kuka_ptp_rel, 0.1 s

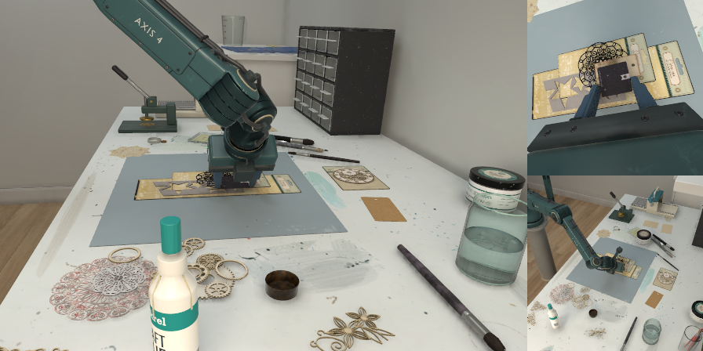R joints 21 75 61 -59 45 -68, 557 -20 22, -2 66 -75, 100 1 -1, 55. Camera 459 -712 296, 20 91 -35, 98 -20 4

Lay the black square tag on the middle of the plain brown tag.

PTP_REL {A1 0.02, A2 -0.58, A3 0.30, A4 -0.25, A5 0.15, A6 0.33}
GRIP(53.8)
